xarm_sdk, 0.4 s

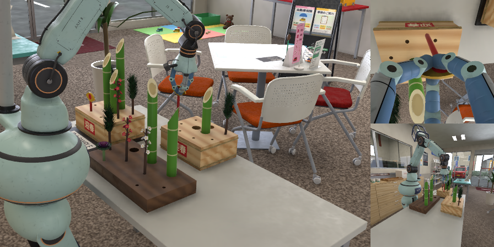R 489 -53 296, -2 20 -98, 45 88 17, 0, tips 0 -6 146, 6 3 146, -9 6 146. Base. Camera -543 -1326 862, 59 71 -39, 78 -63 4
arm.set_servo_cartesian([488.7, -52.9, 295.9, 170.2, -6.0, 154.0])
arm.set_gripper_position(1)
arm.move_thumb(0.0, -6.1, 145.9)
arm.move_index(6.2, 3.1, 145.9)
arm.move_middle(-9.5, 6.1, 146.2)
base.move(0.0, 0.0, 0.0)

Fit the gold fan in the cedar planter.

arm.set_servo_cartesian([524.4, -18.3, 245.1, 169.6, -5.7, 151.8])
arm.set_gripper_position(30)
arm.move_thumb(0.0, 7.1, 138.2)
arm.move_index(-10.7, -6.2, 133.9)
arm.move_middle(8.6, -5.9, 134.2)
